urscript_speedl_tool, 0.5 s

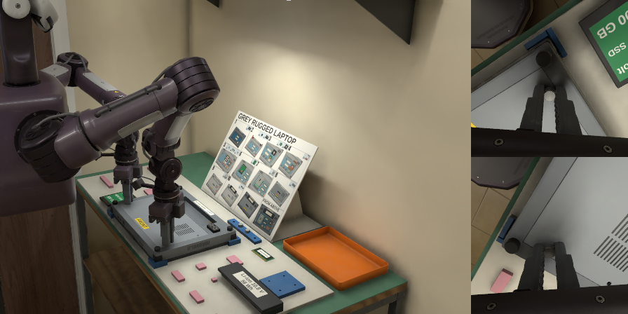R -168 723 1261, 0 100 0, 34 0 94, 12. L -316 722 1502, 0 100 0, 11 0 99, 12. Base. Camera 1564, 1 36 93, 100 -1 0

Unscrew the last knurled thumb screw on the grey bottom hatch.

speedl(in_tool([0.001, 0.001, 0.000, 0.00, -0.01, -1.24]), a=5) # right
rq_move(203) # right
speedl(in_tool([-0.001, 0.000, 0.000, 0.00, 0.00, -1.24]), a=5) # left
rq_move(202) # left
set_base([0.000, 0.000, 0.000])
